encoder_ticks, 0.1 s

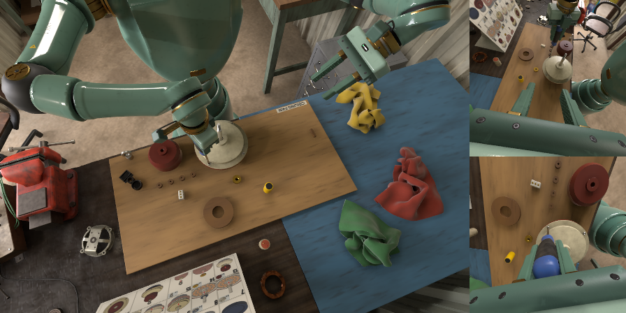R joints 104 24 -95 98 127 -104 -6, 484 -71 216, 1 1 -100, -93 -37 -1, 29. L joints 84 57 -51 92 155 -109 -16, 500 237 360, -1 -71 -70, -100 1 0, 45. Torso joints 294. Base. Camera 770 -78 801, -36 13 -93, 34 94 0
3234,2318,972,3158,3490,860,1984,29,3006,2697,1467,3095,3816,805,1867,45,294,0,0,2048

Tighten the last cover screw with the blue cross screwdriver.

3279,2310,908,3160,3501,919,2267,19,3007,2697,1467,3094,3817,804,1868,45,293,0,0,2048
